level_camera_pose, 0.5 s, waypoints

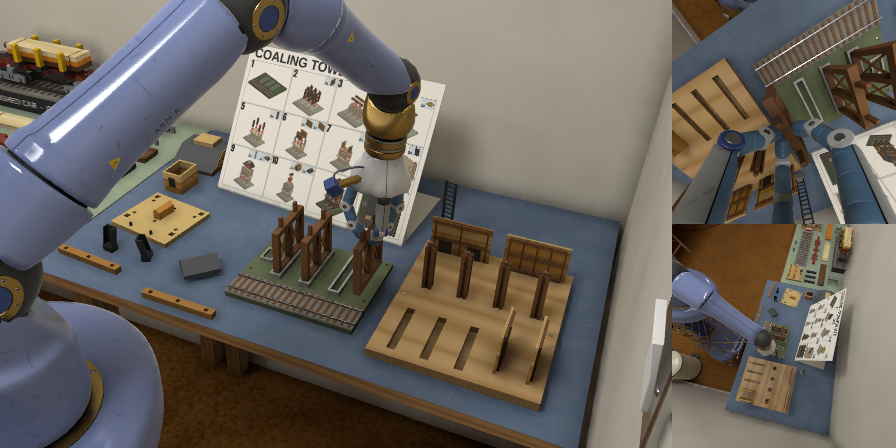R 66 616 887, -6 100 2, -11 -3 99, 9, tips 0 -11 145, 16 9 147, -7 2 145. Base. Camera 733, 1 56 83, 100 -1 0
R516654472494600502489497599009t500500500i500500500m500500500 B500500500

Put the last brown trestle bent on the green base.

R508657481491600503488496599000t500503499i492496496m506499497
